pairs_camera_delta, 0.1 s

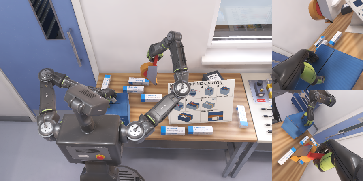R 119 -190 1547, 7 38 92, -99 11 4, 17, tips 16 33 123, 22 65 125, 4 65 125, -13 62 121, -28 64 109. L -157 71 1612, 8 61 79, -38 75 -54, 60, tips 15 -9 124, 22 -84 125, 4 -85 125, -12 -85 122, -28 -87 109. Base. Camera 2331, -7 -61 -79

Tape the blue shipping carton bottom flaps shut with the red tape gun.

R: position x=-33 y=-10 z=-26 rotation rx=-0.2 ry=-3.8 rz=+6.8 grip=-15 thumb thumb_x=+2 thumb_y=+34 thumb_z=-17 index index_x=-1 index_y=-22 index_z=-8 middle middle_x=+0 middle_y=-12 middle_z=-5 ring ring_x=+0 ring_y=+1 ring_z=+0 little little_x=+0 little_y=+0 little_z=+0 | L: position x=+0 y=+3 z=+2 rotation rx=-0.2 ry=-0.2 rz=+0.1 grip=-4 thumb thumb_x=+0 thumb_y=-3 thumb_z=+1 index index_x=+0 index_y=+0 index_z=+0 middle middle_x=+0 middle_y=+2 middle_z=+0 ring ring_x=+0 ring_y=+0 ring_z=+0 little little_x=+0 little_y=+0 little_z=+0 | base forward=+0 left=+0 turn_left=+0.0
